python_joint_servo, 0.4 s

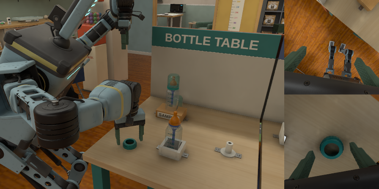R joints 129 51 -99 120 -88 84 -41, 448 -215 29, 0 2 -100, -94 -34 -1, 80. L joints 163 43 -87 108 129 -108 72, 387 193 319, 0 0 -100, 0 -100 0, 110. Torso joints 329. Base. Camera 530 -936 540, -4 91 -40, 100 5 1
right.servo_j([2.251, 0.891, -1.723, 2.094, -1.534, 1.466, -0.723])
right.gripper.move(0.080)
left.servo_j([2.839, 0.753, -1.520, 1.884, 2.251, -1.887, 1.259])
left.gripper.move(0.110)
torso.move(0.329)
base.move(0.000, 0.000, 0.000)

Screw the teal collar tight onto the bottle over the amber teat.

right.servo_j([2.239, 0.890, -1.759, 2.091, -1.563, 1.431, -0.725])
